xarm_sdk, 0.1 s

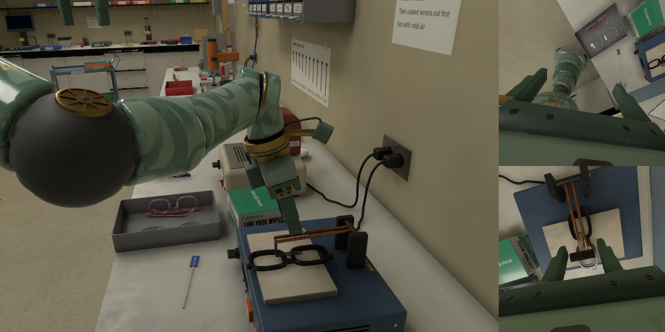R 428 -527 1089, 18 -19 -97, -71 -70 0, 49. L 403 -82 1395, 0 0 -100, 0 -100 0, 110. Camera -45 -800 1412, 74 55 -39, 59 -81 -3
right.set_servo_cartesian([428.1, -526.8, 1088.8, 179.8, -15.1, -45.2])
right.set_gripper_position(378)
left.set_servo_cartesian([402.8, -82.1, 1395.2, -180.0, 0.0, 0.1])
left.set_gripper_position(850)

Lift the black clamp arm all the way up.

right.set_servo_cartesian([429.9, -526.6, 1091.7, 179.9, -14.8, -45.2])
right.set_gripper_position(301)
left.set_servo_cartesian([403.6, -81.7, 1394.9, -180.0, 0.1, 0.2])
